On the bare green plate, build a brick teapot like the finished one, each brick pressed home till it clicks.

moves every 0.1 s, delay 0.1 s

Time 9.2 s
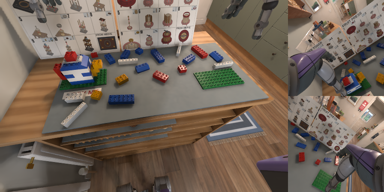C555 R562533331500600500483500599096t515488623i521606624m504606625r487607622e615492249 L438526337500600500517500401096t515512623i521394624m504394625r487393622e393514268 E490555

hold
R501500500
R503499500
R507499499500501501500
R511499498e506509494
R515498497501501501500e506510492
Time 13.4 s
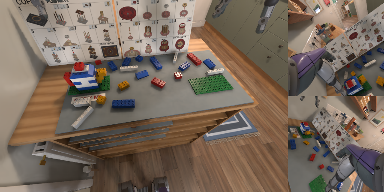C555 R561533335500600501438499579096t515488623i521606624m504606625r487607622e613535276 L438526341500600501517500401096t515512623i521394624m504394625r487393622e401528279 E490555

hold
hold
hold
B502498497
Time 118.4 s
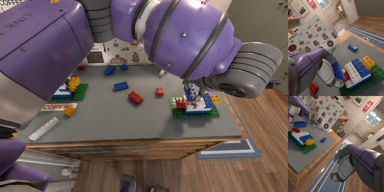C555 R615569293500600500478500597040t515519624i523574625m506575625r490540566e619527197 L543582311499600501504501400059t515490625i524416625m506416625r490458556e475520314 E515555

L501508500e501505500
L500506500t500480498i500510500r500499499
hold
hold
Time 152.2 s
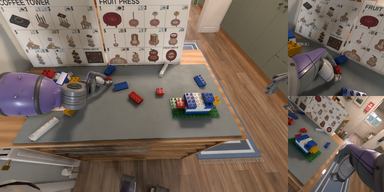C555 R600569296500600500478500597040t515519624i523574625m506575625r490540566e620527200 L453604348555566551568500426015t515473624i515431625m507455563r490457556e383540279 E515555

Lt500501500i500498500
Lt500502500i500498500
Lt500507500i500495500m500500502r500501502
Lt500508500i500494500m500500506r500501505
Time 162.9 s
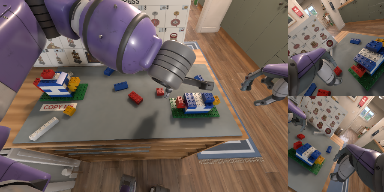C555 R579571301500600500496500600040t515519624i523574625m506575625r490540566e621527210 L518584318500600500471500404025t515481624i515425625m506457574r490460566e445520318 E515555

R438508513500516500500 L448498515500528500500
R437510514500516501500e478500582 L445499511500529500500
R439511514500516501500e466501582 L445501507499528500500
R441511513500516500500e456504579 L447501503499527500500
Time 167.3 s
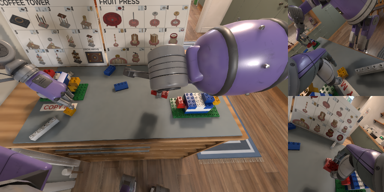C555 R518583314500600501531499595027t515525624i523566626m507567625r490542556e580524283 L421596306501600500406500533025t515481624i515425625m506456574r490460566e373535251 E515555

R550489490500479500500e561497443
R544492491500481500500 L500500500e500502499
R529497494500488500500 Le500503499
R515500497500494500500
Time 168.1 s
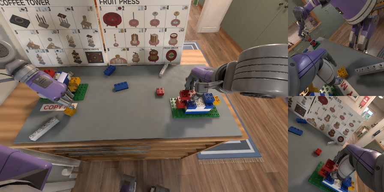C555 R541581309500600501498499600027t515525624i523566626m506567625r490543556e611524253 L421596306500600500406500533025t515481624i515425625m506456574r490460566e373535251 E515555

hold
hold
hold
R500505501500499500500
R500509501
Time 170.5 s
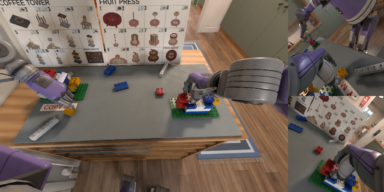C555 R540586310500600501498499600026t515525624i523566625m506566625r490543556e610527254 L421596306500600500406500533025t515481624i515425625m506456574r490460566e373535251 E515555

R500512500t504539483i497479492m499481492
R500514500i497480493m499482493
R500513499m499481492
R501514499
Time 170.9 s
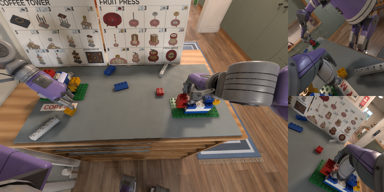C555 R540587310499600502498498600025t515525624i523565625m506566624r490543556e610529254 L421596306500600500406500533025t515481624i515425625m506456574r490460566e373535252 E515555

R500514499498500500500e499503502
hold
hold
R500506499t503530489i498485495m499486494 L501508501
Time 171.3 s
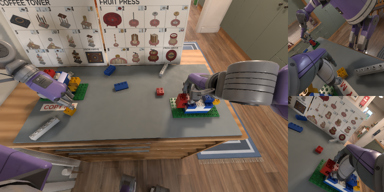C555 R540587310499600501498499600025t515525624i523565625m506566624r490543556e610528255 L421596306500600500406500533025t515481624i515425625m506456574r490460566e373535252 E515555

R500500499t501511498i499495499m500495499 L501516501500500501500t501498500i500501500
R500499499t500499500i500501500m501500500 L500517501t501495500i500503500
Rt500499500i500501500m500501500 L499514499t500496500
R500500499t500499500i500501500m500501500 L499508499500500500500t500496500i500503500
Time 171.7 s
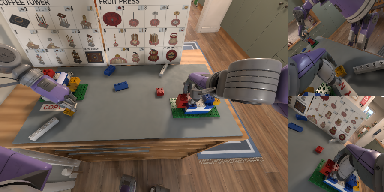C555 R540586309499600500498500600028t515524624i523566625m507567625r490543556e610527254 L421601306499600500406499533023t515479624i515426625m506456574r490460566e373534252 E515555

Rt500498500i500502500m499502500 L500503500t500497500i500503500
Rt500495500i500505500m500505500r500499502 Lt500497500
Rt500495500i500507500m500507500r500499505 Lt500497500i500503500
R500499500t500497500i500505500m500505500r500499505 Lt500501500i500503500
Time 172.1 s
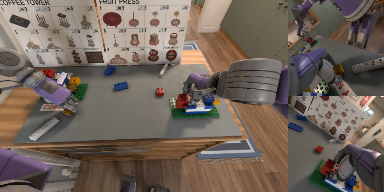C555 R540587309499600500498500600034t515521624i523570625m506570625r490542556e610527254 L421603306499600500406499533017t515475624i516430625m506456574r490460566e373534253 E515555

Rr500499506 Lt500498500i500501500
Rr500499505 Lt501491498i501508498m500500498r500500498
Rr500499504 Lt501483496i501514497m500500497r500500497
R500499500t500498500i500503500m500503500 L500499500t501482495i502516496m500500497r500500497
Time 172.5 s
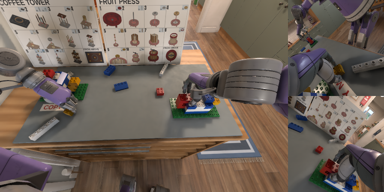C555 R540586309499600500498500600042t515518624i523575625m506575625r490541563e610527254 L421603306499600500406499533016t515474624i516431625m506456573r490460565e373534253 E515555

R500490500r500500501 L501492500t501482495i502517495m500500497r500500497
R501481500t500497500i500503500m500503500r500500501 L503486501500499500500i502518495m500500497r500500497
R505483502t500493500i500507500m500507500 L511486505500496500500m500500497
R513489506500499500500t500488500i500512500m500512500 L523488510500492500500m500500497r500499497
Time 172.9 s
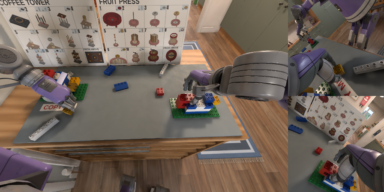C555 R541582309499600500498500600046t515516624i524577625m506578625r490540566e611525254 L422600306499600500405499533014t515473624i515432625m506456569r490460561e373534252 E515555

R528493512500498500500t500488500i500512500m500512500e510494479 L540489516500487500500
R542494517500497500500 L555489520500482500500m500500497r500499497
R551495521500496500500 L562489521500479499500
R556495523500496500500 L564489520500478499500
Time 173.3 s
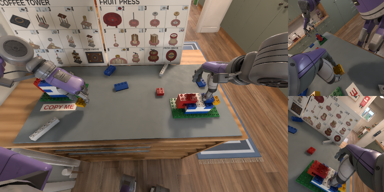C555 R552578314500600500495500600071t515504624i524590625m506590625r490540566e615523245 L438595313499600500401499514014t515473624i515432625m506456566r490459558e375532261 E515555

R558497524500496500500 L565489519500477499500m500499498r500499499
R557501524500496500500 L563489516501478499500e521484544
R558505524500496499500 L564489514501478499500e529479548
R558508524501496499500e501502497 L563488512501477500500e535483548
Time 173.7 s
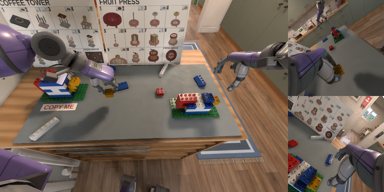C555 R577577324499600499489500599073t515503624i524591625m506591625r490540566e618524236 L466590320499600499402499481014t515473624i515432625m506456563r490458556e382526279 E515555

R555510523501496499500e499504504 L563489509500477499500e541488548
R548508520501496499500e497505510 L561490506501478499500e547491546
R533509514500497499500 L560491504501478499500e555494542
R519510508e498504505 L559492503501477499500e561494539
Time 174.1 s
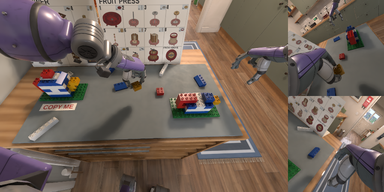C555 R601580334499600500483500599073t515503624i524591625m506591625r490540566e618525237 L493585324499600499414499450014t515473624i515432625m506455563r490458556e401519300 E515555

R508511503 L558492500501477500500e567494533
R502510501e499503501 L560491497501477499500e573495528
R500508500e500505500 L559494495501477499500e576497520
L557495492501477500500e578497511
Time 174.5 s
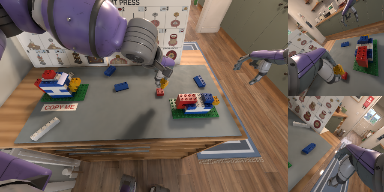C555 R606585337500600500482500598073t515503624i524591625m506591625r490540566e617527240 L520582324500600499436500424014t515473624i515432625m506455563r490458556e430517315 E515555

R500497500 L557492490501478500500e579496502
L555497487500478500500e575502495
L555499485501478499500e575505487
L555499483501478499500e571511481
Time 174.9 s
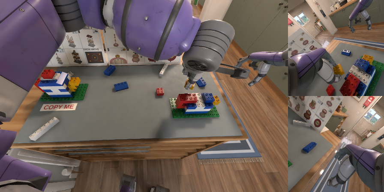C555 R606586336500600500482500598073t515503624i524591625m506591625r490540566e617528240 L544580320500600499465499406014t515473624i515432625m506455563r490458556e463516316 E515555

L550499482501480500500e564525477
L543499482501482500500e555527474
L530500486500487500500
L517501493500493500500
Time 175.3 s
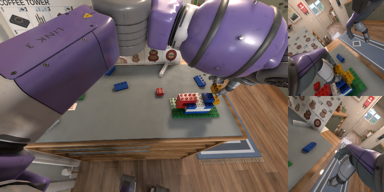C555 R606586336500600500482500598073t515503624i524591625m506591625r490540566e617527239 L566579312500600500496500400014t515473624i515432625m506455563r490458556e492524306 E515555

L508506497
L502509499501500499500
L500506500
hold
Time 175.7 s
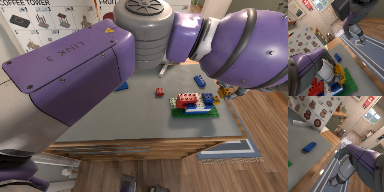C555 R606586336500600500482500598073t515503624i524591625m506591625r490540566e617528239 L571581310500600500502500400014t515473624i515432625m506455563r490458556e498527302 E515555

hold
hold
hold
L499506500
L499511499500501499500e498511502
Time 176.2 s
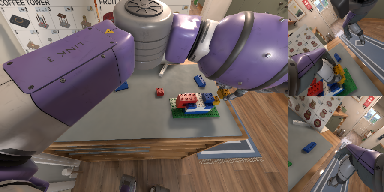C555 R606586336500600500482500598073t515503624i524591625m506591625r490540566e617528239 L571582310500600501502501400014t515473624i515432625m506455563r490458556e498527302 E515555

L500510499e498514501
L500508500e499511500
L500506500e500507500
L500505500
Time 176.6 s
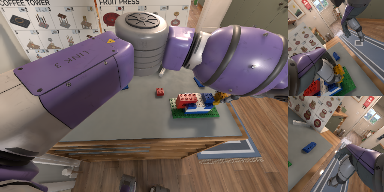C555 R606586336500600500482500598073t515503624i524591625m506591625r490540566e617527239 L571586310501600500501500400014t515473624i515432625m506455563r490458556e497532303 E515555

hold
hold
Lt500482495r500499499
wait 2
L499505500t501478493i504521493
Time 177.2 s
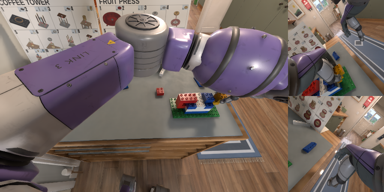C555 R606586336500600500482500598073t515503624i524591625m506591625r490540566e617527239 L571586310501600501501501400014t515473624i515432625m506455563r490457555e497532303 E515555

L498508500t501477493i504522493
L498508500
L498507500
L498508500
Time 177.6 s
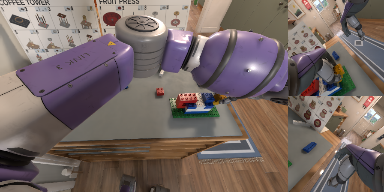C555 R606586336500600500482500598073t515503624i524591625m506591625r490540566e617528240 L570588310502600501501501400014t515472624i516432625m506455563r490457555e497533303 E515555

hold
L497507500
L496506500
hold
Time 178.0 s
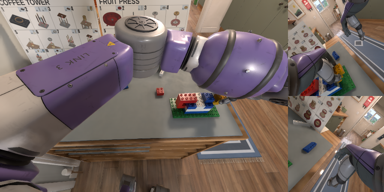C555 R606586336500600500482500598073t515503624i524591625m506591625r490540566e617528240 L570588310502600501501501400014t515472624i516432625m506455563r490457555e496533303 E515555

hold
L496506500
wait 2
L496506500
hold
L496506501499499501500
hold
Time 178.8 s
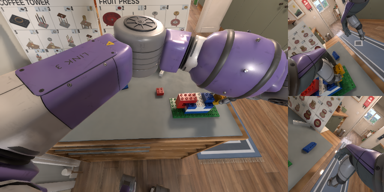C555 R606586336500600500482500598073t515503624i524591625m506591625r490540566e617527239 L570588310502600501501501400014t516472624i516432625m506455563r490457555e496533303 E515555

hold
L499503500t499488497i501512497
L501500500t500501500i500501500
L501500500i500499500
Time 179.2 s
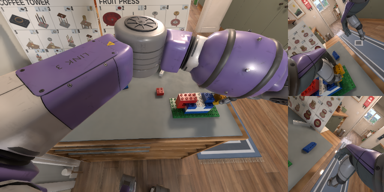C555 R606586336500600500482500598073t515503624i524591625m506591625r490540566e617527239 L570587310502600500502500400014t516473624i516431625m506455563r490457555e496533303 E515555

Lt500501500i500499500
L500500500t500501500i500498500
Lt500502500i500498500
Lt500507500i500495500m500501504r500502504
Li499496500m500501507r500503506
Lt499504500i499498500m500502507r500503507
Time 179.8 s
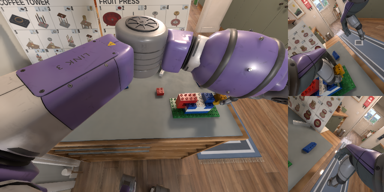C555 R606586336500600500482500598073t515503624i524591625m506591625r490540566e617527239 L570587310501600500502500400020t516477624i516427625m506456564r490457556e497533303 E515555

L500498500t499503500i499498500m500500506r500501506
L500489500t500503500i500497500m500500504r500500505
L499481501t500503500m500499503
L496484505500501500500t500508500i500493500
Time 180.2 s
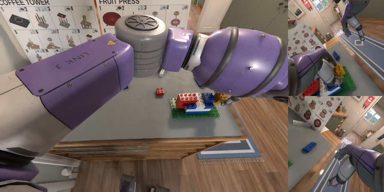C555 R606586336500600500482500598073t515503624i524591625m506591625r490540566e617527239 L570585310501600500502500400027t515482624i515424625m506457572r490460564e497532303 E515555

L491492512500503500500t500512500i500489500
L481497525500506500500t500516500i500484500e473494517
L472498537500509500500t500517500i500483500e461493522
L465500546499511501500t500517499i500485499e452496523
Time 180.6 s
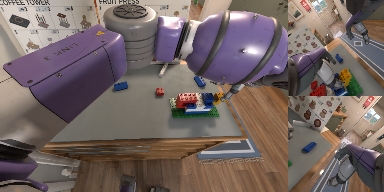C555 R606586336500600500482500598073t515503624i524591625m506591625r490540566e617527239 L566581315501600500497500400045t515494624i515411625m506456574r490460566e490529307 E515555

L462503550499512501500t500512498i500489498e447499521
L461506550500512500500e449502516
L461508550500511500500e450504511
L462512549500511500500t500501500e455505507
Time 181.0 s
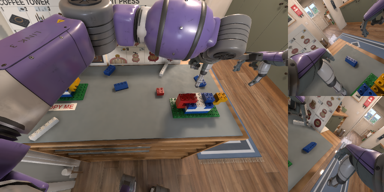C555 R606586336500600500482500598073t515503624i524591625m506591625r490540566e617528239 L550582337500600500480500402071t515511623i515395624m506456574r490460566e468529316 E515555

L462516549500512500500e458508504
L464514547500511500500e464508501
L467513542501510500500e473507500
L477514530501507500500
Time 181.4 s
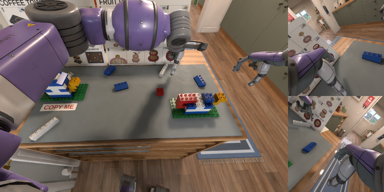C555 R606586336500600500482500598073t515503624i524591625m506591625r490540566e617528239 L533588358500600499463499407072t515512623i515394624m506456574r490460566e450532318 E515555

L487514517500504500500
L494514507
L498513502
L500509500
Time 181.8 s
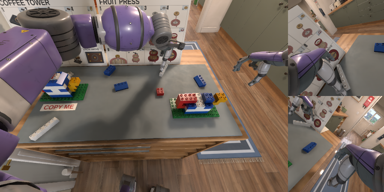C555 R606586336500600500482500598073t515503624i524591625m506591625r490540566e617528239 L526594367500600499456499410072t515512623i515394624m506456574r490460566e446535318 E515555

hold
hold
hold
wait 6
L500508500
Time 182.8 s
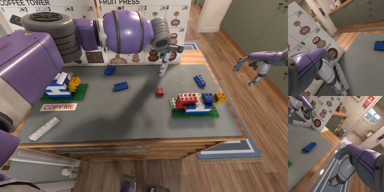C555 R606586336500600500482500598073t515503624i524591625m506591625r490540566e617528239 L526596367500600500456500410072t515512623i515394624m506456574r490460566e446536318 E515555

L500515500501501500500
L500516500
L500512500
L500508499
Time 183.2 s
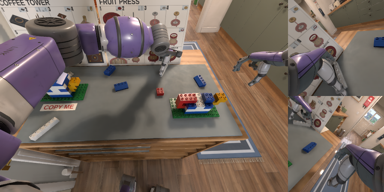C555 R606586336500600500482500598073t515503624i524591625m506591625r490540566e617528239 L526601368500600500455500410072t515512623i515394624m506456574r490460566e446539317 E515555

Lt500498501i500509502
L500500500t500496501i500511502
Lt500495501
Lt500494502i500505501
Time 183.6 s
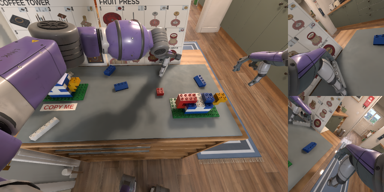C555 R606586336500600500482500598073t515503624i524591625m506591625r490540566e617528239 L526603367500600500455500411068t515511623i515401625m506456574r490460566e446540317 E515555

L500501500t500482504i500516502m500500498r500500498
Lt500471505i501527502m500500497r500500497
Lt501467504i502531501m500500497
Lt501466504i502532500m500500497r500500497
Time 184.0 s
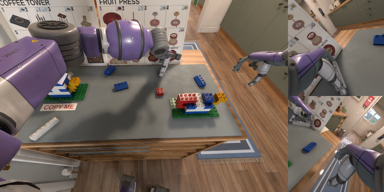C555 R606586336500600500482500598073t515503624i524591625m506591625r490540566e617528240 L526603367500600500455500411066t515510623i515403625m506456572r490460564e446540317 E515555

Lm500500497r500500497
L500500501m500500497
L500492500i501532500m500500497r500499497
L501483499500501500500
